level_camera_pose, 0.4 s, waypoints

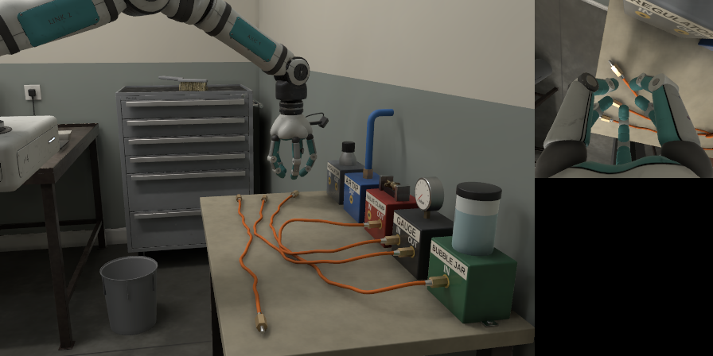R 61 307 1227, 1 100 3, -43 3 -90, 37, tips 0 -27 147, 26 -8 147, 16 21 147, -16 21 147, -25 -8 146. Base. Camera 384, 0 26 97, 100 0 0
R515577557501600503457503410037t500500500i500500500m500500500r500500500l500500500 B500500500

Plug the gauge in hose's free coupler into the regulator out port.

R517588561501600503459503409037i499500500
